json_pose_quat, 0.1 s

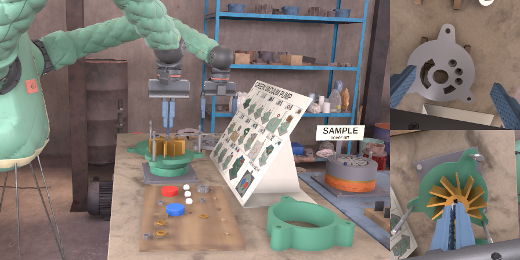R 567 -203 156, 0 0 -100, -100 -5 0, 5. L 767 115 121, 0 0 -100, 100 1 0, 102. Camera 508 -1324 389, 12 97 -22, 99 -11 3
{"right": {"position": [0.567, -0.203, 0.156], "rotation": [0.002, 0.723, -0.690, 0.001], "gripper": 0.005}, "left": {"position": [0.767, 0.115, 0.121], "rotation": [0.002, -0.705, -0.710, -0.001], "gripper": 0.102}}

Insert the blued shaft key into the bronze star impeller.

{"right": {"position": [0.566, -0.203, 0.154], "gripper": 0.000}, "left": {"position": [0.767, 0.116, 0.122]}}
